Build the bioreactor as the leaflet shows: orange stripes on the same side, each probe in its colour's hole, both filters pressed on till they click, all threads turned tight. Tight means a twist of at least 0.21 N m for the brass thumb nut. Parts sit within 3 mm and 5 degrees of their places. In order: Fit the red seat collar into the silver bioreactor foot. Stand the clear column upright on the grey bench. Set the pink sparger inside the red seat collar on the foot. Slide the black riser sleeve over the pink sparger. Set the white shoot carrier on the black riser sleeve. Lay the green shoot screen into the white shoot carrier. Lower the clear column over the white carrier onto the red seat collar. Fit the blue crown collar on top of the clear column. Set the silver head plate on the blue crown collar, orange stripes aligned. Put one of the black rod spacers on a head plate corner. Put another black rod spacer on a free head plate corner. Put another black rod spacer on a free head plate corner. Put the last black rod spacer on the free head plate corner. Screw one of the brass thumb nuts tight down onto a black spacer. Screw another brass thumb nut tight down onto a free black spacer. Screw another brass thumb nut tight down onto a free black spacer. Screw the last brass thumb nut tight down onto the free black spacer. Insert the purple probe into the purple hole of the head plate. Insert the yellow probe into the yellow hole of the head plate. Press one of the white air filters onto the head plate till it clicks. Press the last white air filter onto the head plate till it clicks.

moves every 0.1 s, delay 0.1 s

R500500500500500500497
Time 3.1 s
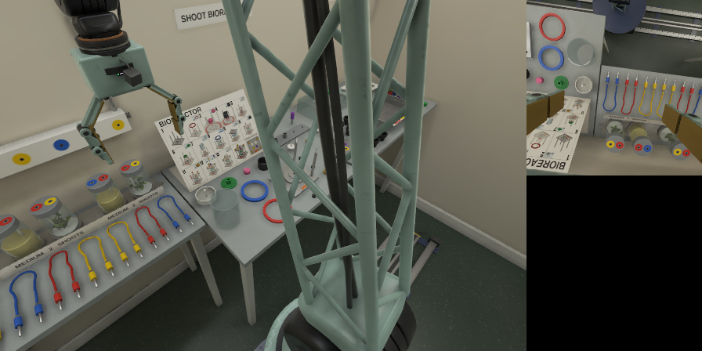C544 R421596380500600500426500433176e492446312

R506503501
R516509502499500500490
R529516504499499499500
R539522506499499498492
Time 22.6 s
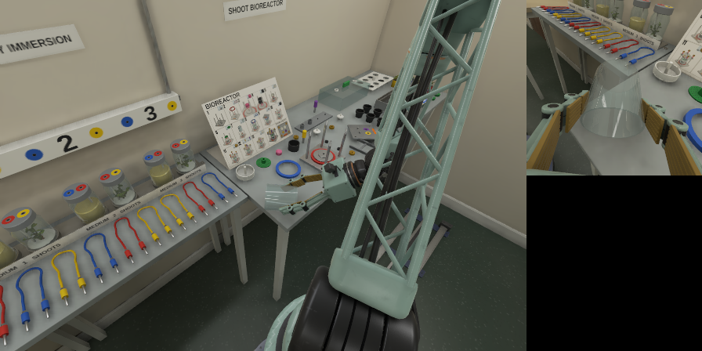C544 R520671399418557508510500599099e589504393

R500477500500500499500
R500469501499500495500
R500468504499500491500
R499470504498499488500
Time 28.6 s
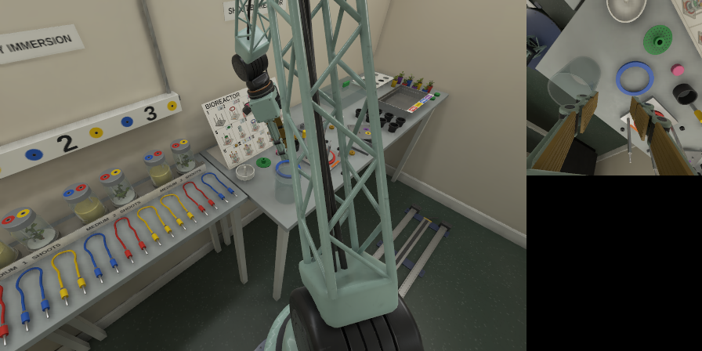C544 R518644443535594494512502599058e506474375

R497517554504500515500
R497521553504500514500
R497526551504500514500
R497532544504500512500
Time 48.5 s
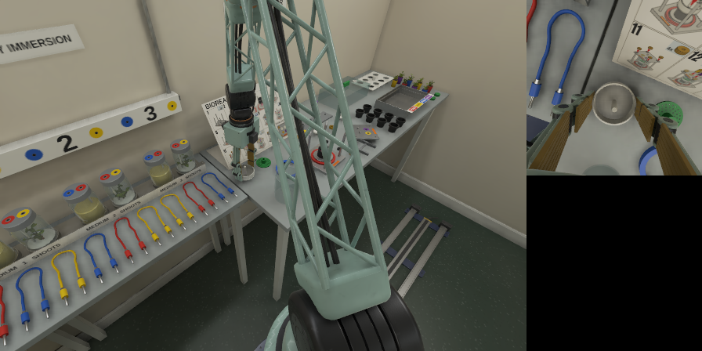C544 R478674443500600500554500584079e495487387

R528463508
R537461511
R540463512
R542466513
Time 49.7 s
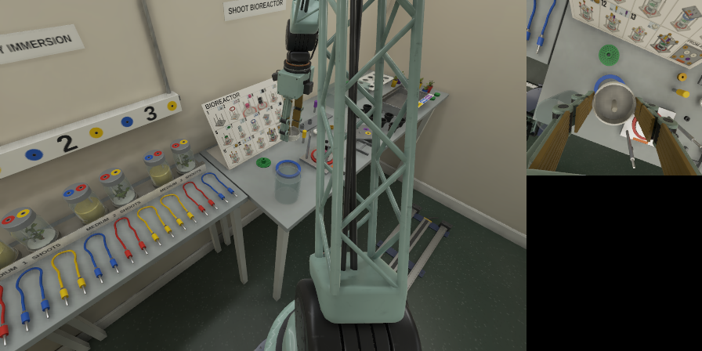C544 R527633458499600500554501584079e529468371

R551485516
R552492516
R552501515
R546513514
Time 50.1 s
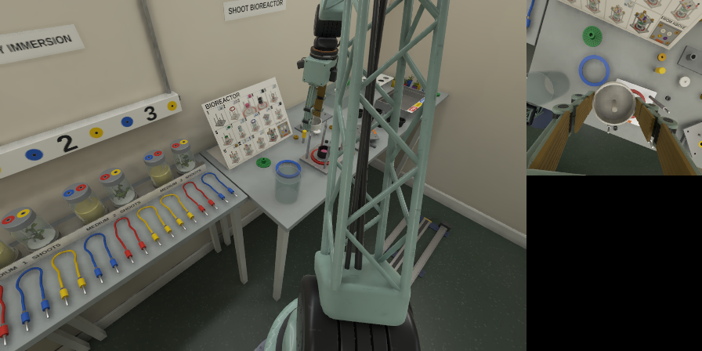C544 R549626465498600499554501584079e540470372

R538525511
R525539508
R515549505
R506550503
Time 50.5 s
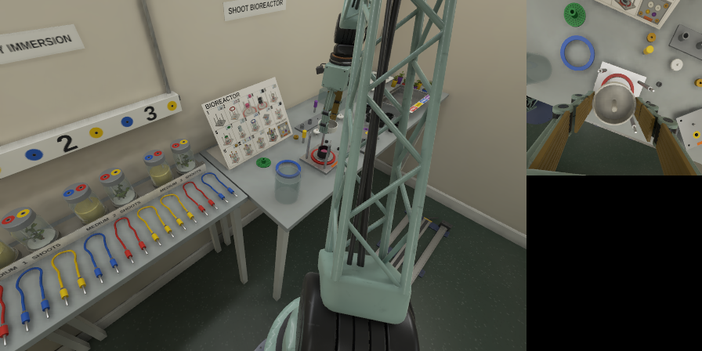C544 R565635470498600499554502584079e549477380

R501544500
R499532499
R499521500
R499510500
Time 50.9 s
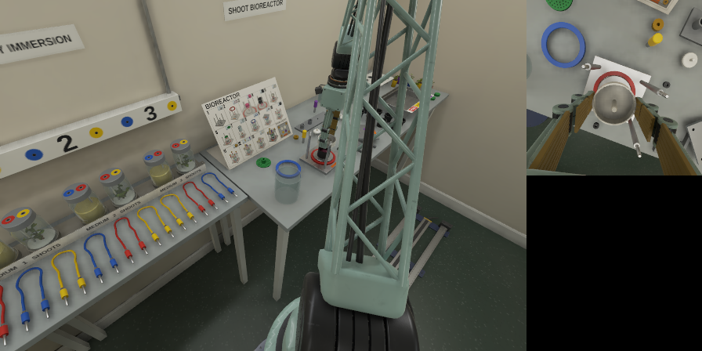C544 R567654471500600500554500584079e551485389

R499503500
hold
hold
R500504500
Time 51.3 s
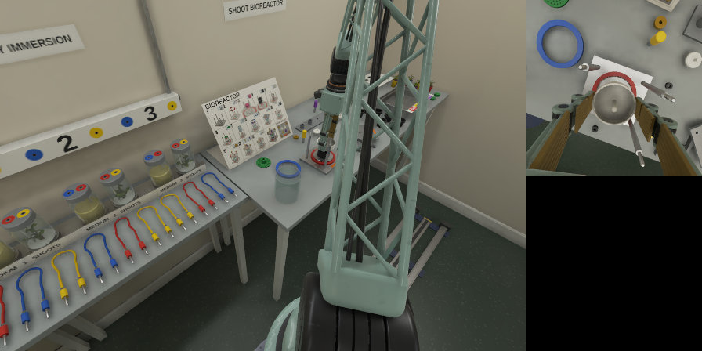C544 R567656471500600500554500584079e551487390

R500507500
R500508500
R500506500
R500506500
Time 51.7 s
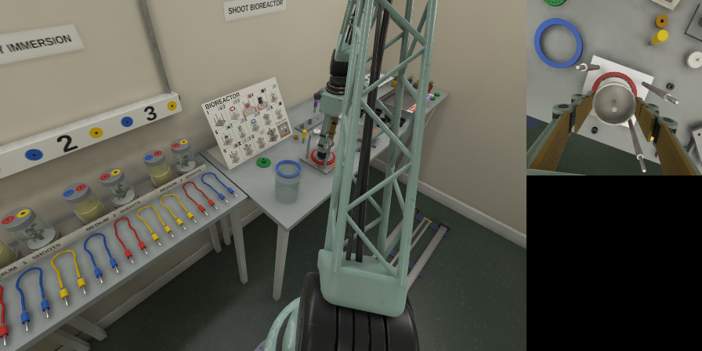C544 R567659471500600500554500584079e552488391

R499506500
hold
R500501500
hold
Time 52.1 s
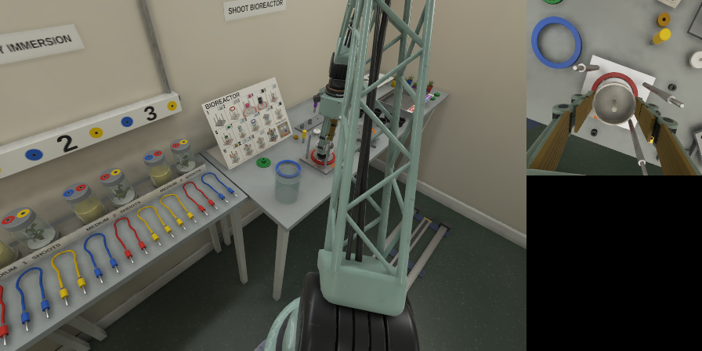C544 R567661471500600500554500584079e552489392

hold
R500500500500500500513
hold
hold
hold
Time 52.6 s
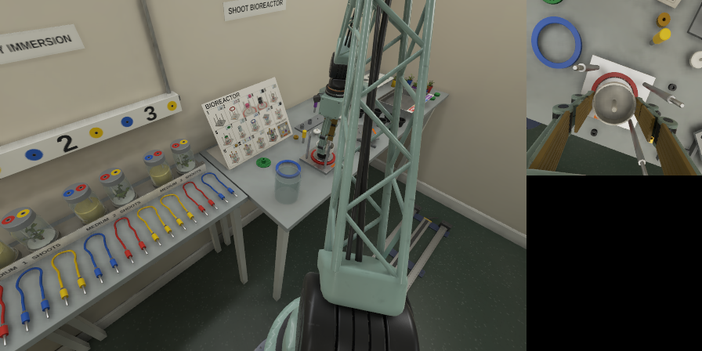C544 R567661471500600500554500584081e552489392

hold
hold
R500495500
R500485500
R498470500
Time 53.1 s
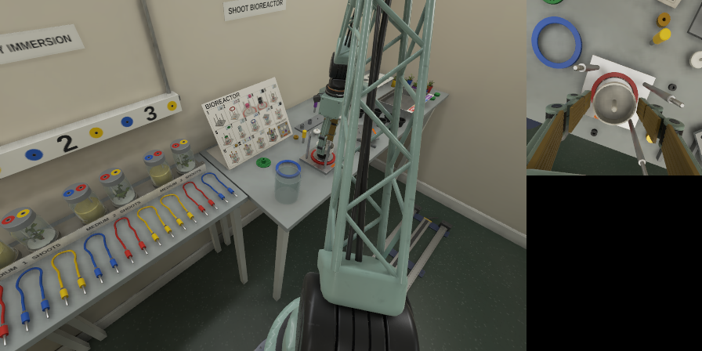C544 R567660470500600500554500584092e552489392

R495458500
R488453499500500500491
R480455498
R469463497499500500478
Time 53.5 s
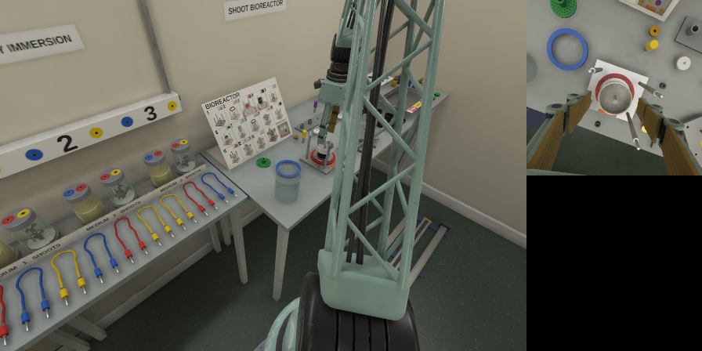C544 R565644471500600501554499584092e549480384

R459473497
R452485497499500500481
R449496496
R448504496499500501479
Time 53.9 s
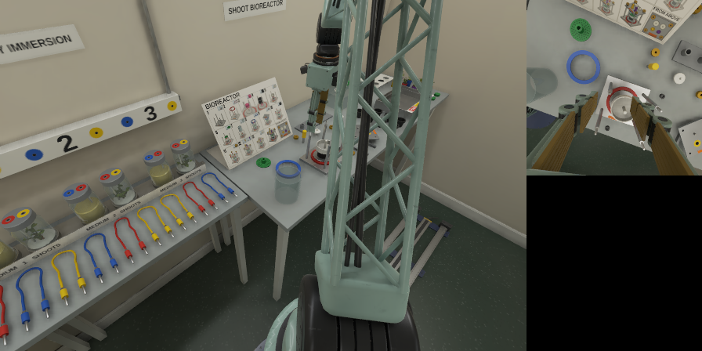C544 R548632469501600501554499584061e539473377

R449511496
R451517496
R453522496
R455526496
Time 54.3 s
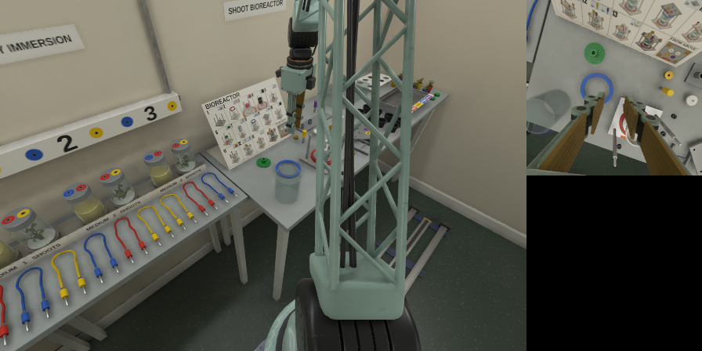C544 R527635467501600500554499584040e527474378

R457530496
R460533497
R463536497
R470538498
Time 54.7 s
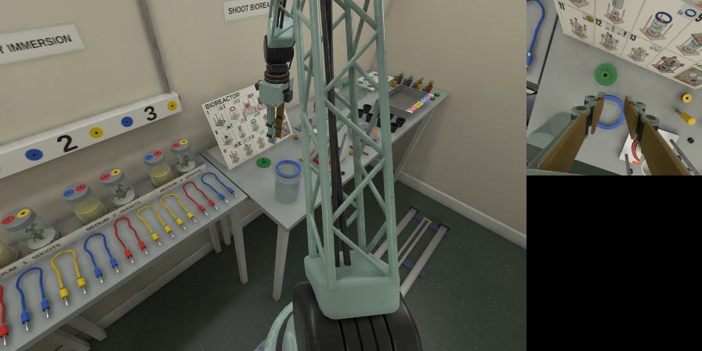C544 R508648466501600500554500584040e517479384

R478537498
R487531499
R494523499
R498513500
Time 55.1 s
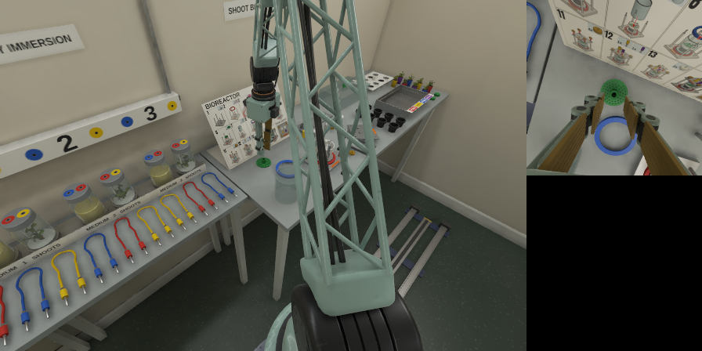C544 R498663464501600499554500584040e510487391

R500506500
hold
hold
hold
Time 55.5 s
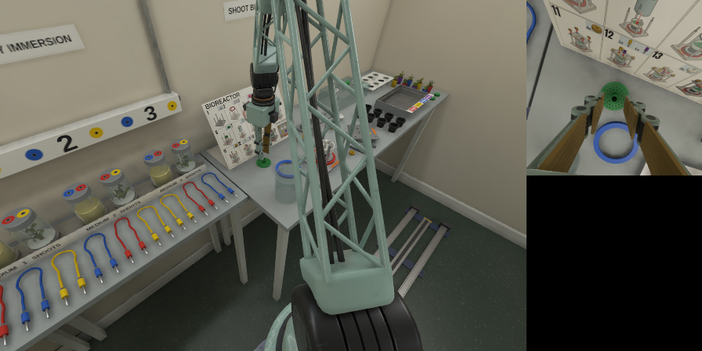C544 R497667465500600500554500584040e509489393

R500507500
R501515500
R501518500
R500515500
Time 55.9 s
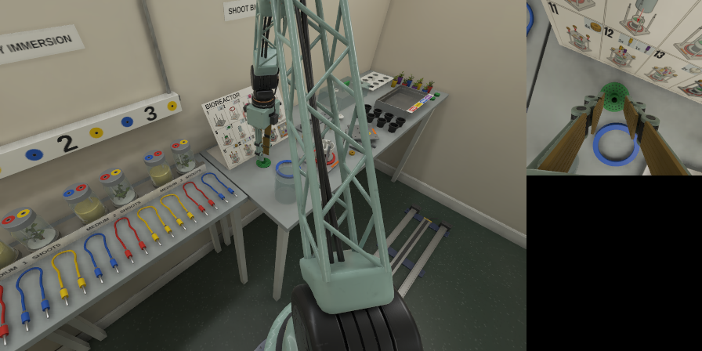C544 R498670465500600500554500584040e509491395

R500512500
R500510500
R500505499
hold
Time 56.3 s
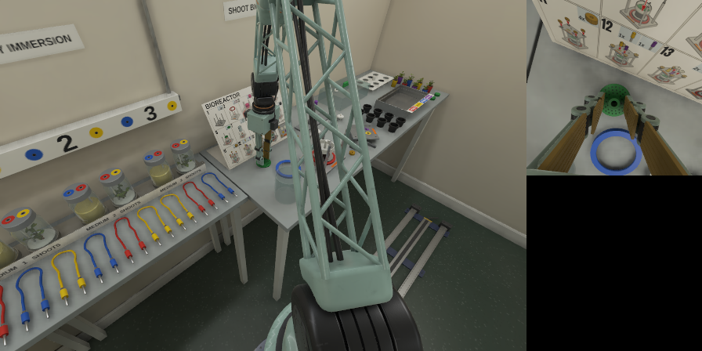C544 R498675465500600500554500584040e509494398

R500500500
R500500501500500500477
hold
R500500500
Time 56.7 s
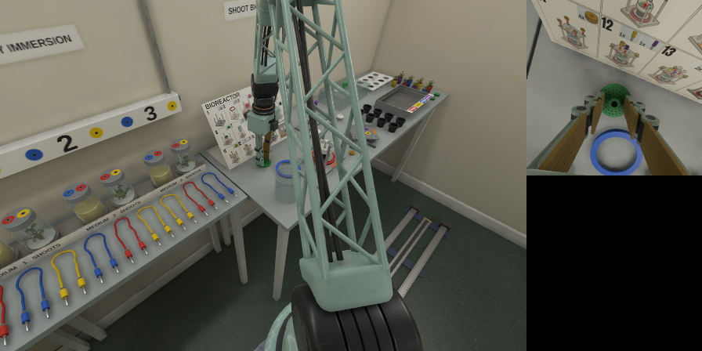C544 R498676465500600500554500584039e509494398

hold
hold
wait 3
R500489500
R501476500
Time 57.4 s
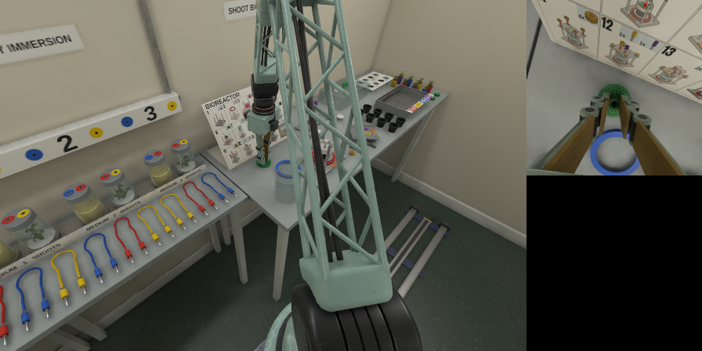C544 R498676465500600500554500584020e509494398

R505461500
R511455501
R520452501
R527454502
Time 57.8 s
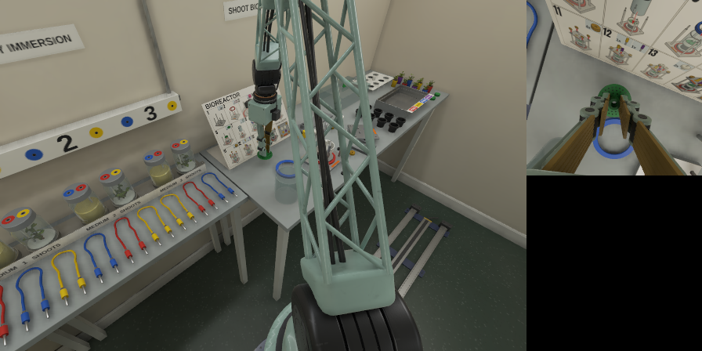C544 R500661465500600501554500584020e512486390

R533459503
R537462503
R541466504
R544469504
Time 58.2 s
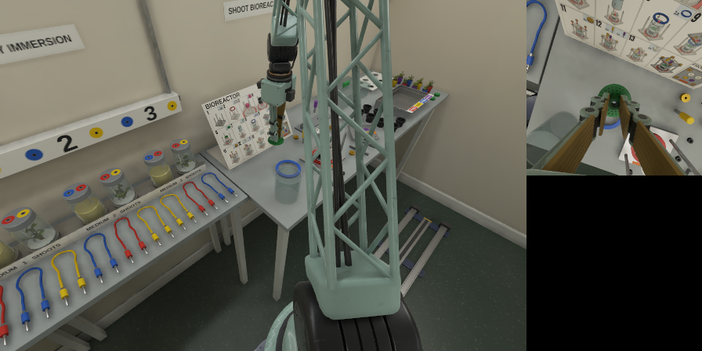C544 R513643466499600500554500584020e521476381

R546474504
R548477504
R550482505
R552487504
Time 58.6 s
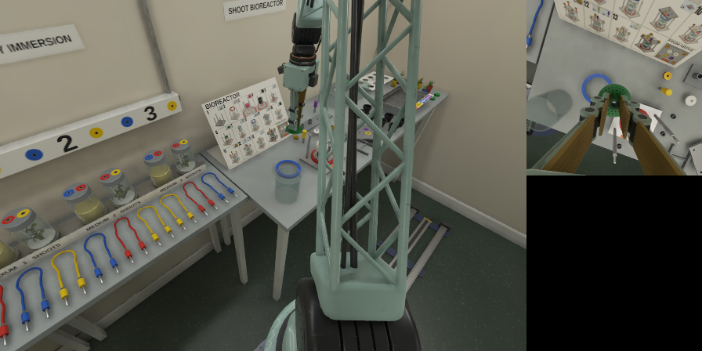C544 R532630468499600500554501584020e532472376

R552495504
R552503504
R546514504
R538524503
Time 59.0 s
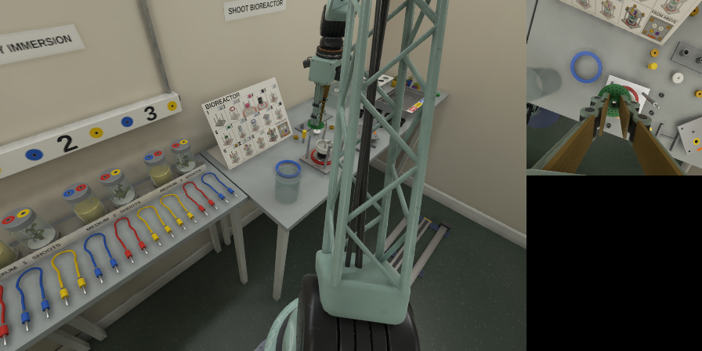C544 R555627470498600500554501584020e543473376

R525532502
R513535502
R505529501
R501521500
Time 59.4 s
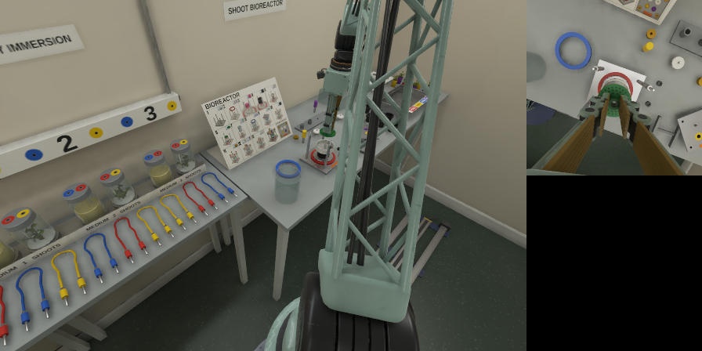C544 R567639471499600499554502584020e550479383

R499510499
hold
hold
hold
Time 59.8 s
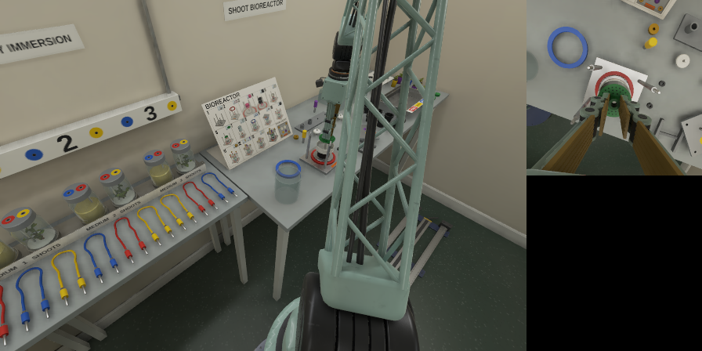C544 R567645471500600500554500584020e550481385

R500505500
R500509500
R500510501
R500509500
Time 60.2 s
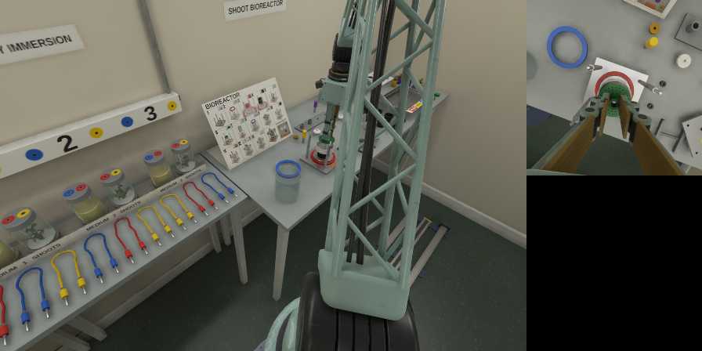C544 R567647471500600500554500584020e551482386

R500510500
R500514500
R500515500
R500516500
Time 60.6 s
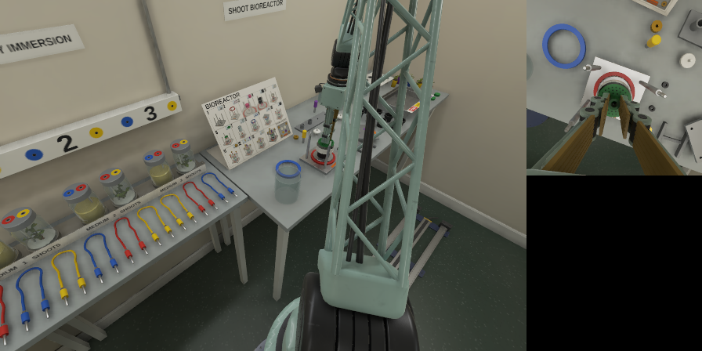C544 R567652471500600500554500584020e551485388

R500514500
R500512500
R500507500
hold
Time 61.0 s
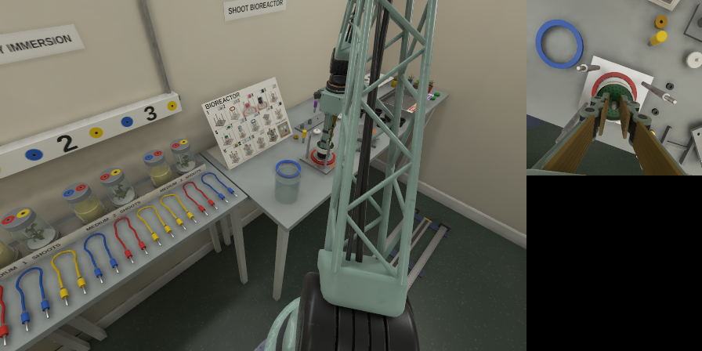C544 R567658471500600499554501584020e552488391

hold
R500500500500500500513
hold
hold
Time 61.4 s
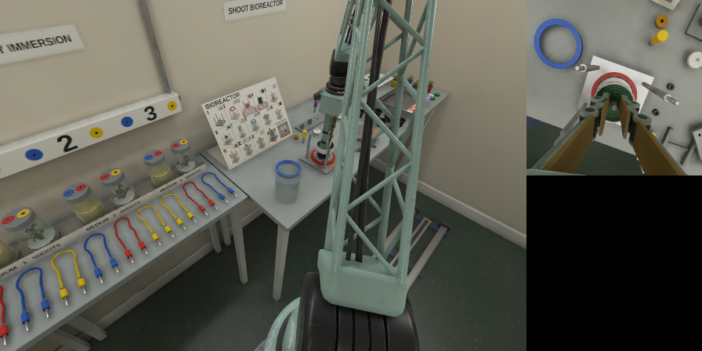C544 R567659471500600500554500584025e552488392

hold
R500498500
R500490500
R500481500
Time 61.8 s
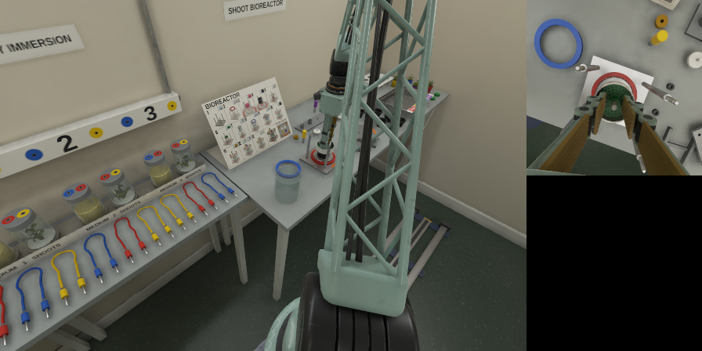C544 R567658471500600500554500584034e552488391

R499474499
R497473497500500500512
R491477489
R484481480500500500534
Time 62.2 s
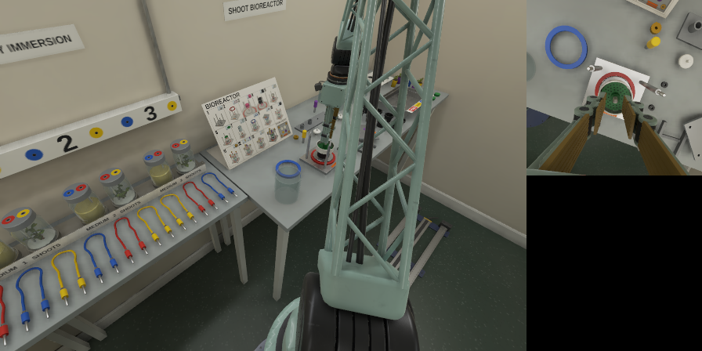C544 R566647470500600500554500584034e550482386

R476485471
R470489465499500500540
R467493461499500500533
R467496460499500500540
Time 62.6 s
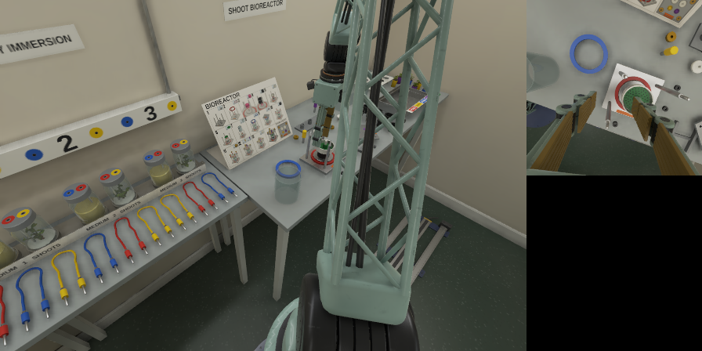C544 R555642457501600501554499584079e544473376

R467497460498500501528
R467499461498500501517
R468501460
R467502460
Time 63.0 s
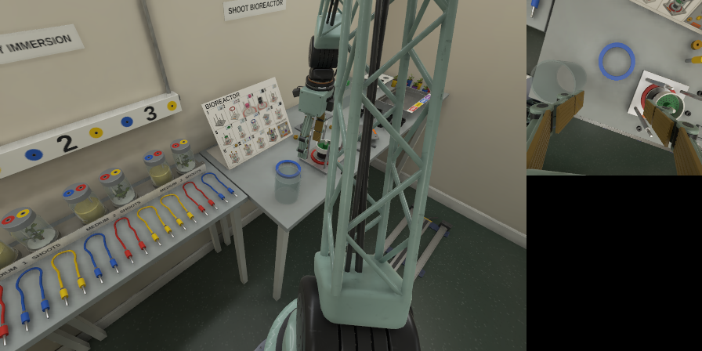C544 R541641439501600502554498584118e536465365

R468503461
R468504461
R471505465
R476506471
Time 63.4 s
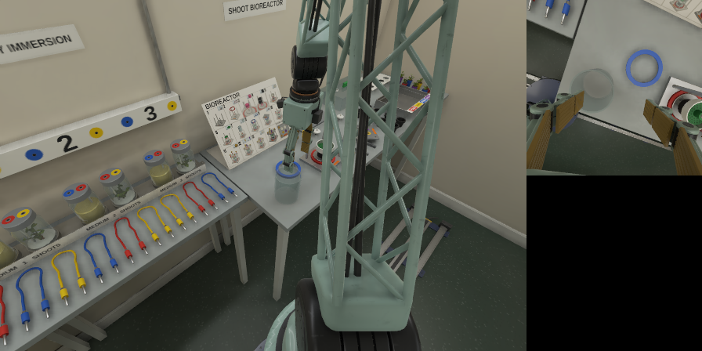C544 R528642423501600502554498584118e529459357

R484506480
R490505488
R495504495
hold
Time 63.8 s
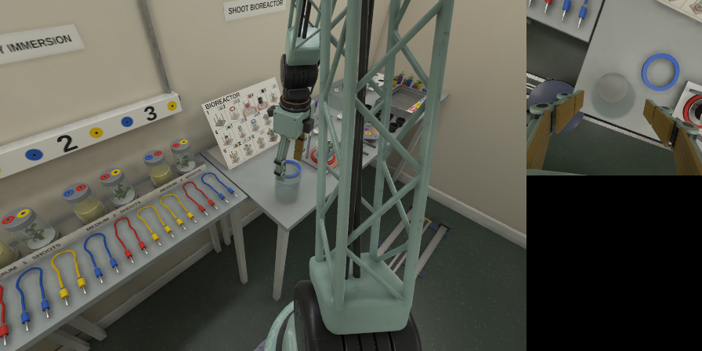C544 R521644415501600501554498584118e524458354

hold
hold
R500508500
R501516500
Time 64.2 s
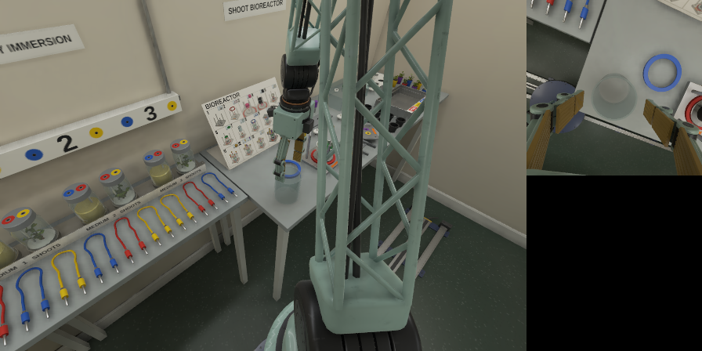C544 R521645415500600500554500584118e524458355

R501521501
R500521500
R500519500
R500516500
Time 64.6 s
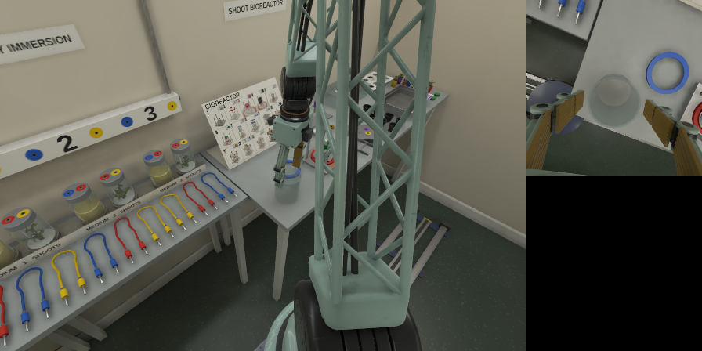C544 R521654415500600500554500584118e524462362

R500512500
R500510500
hold
R500502500
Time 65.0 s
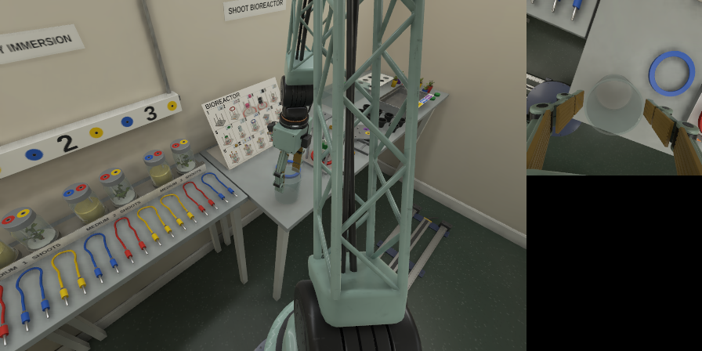C544 R521659415500600500554500584118e524466367

hold
R500500500500499500477
hold
hold
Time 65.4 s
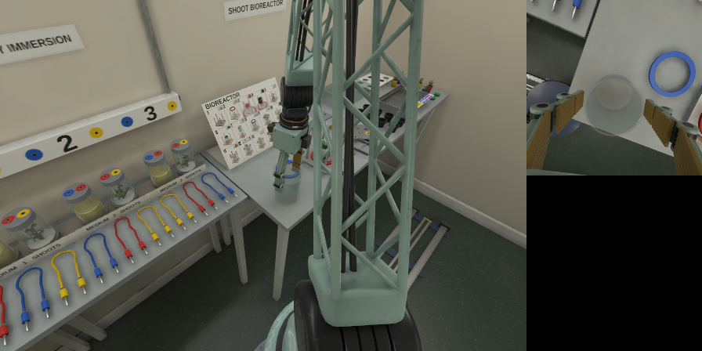C544 R521659415500600500554500584118e524466368

hold
hold
hold
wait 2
R500489500
